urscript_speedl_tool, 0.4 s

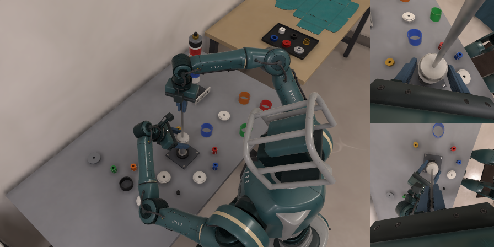R -10 915 778, 0 100 0, 95 0 -32, 8. L -9 1120 779, 71 66 26, 34 0 -94, 67. Base. Camera 1239, 0 79 61, 100 0 0

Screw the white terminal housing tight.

speedl(in_tool([-0.001, -0.001, 0.000, 0.00, 0.00, 1.24]), a=5) # right
rq_move(203) # right
speedl(in_tool([0.000, 0.000, 0.000, 0.00, 0.00, 0.00]), a=5) # left
rq_move(99) # left
set_base([0.000, 0.000, 0.000])
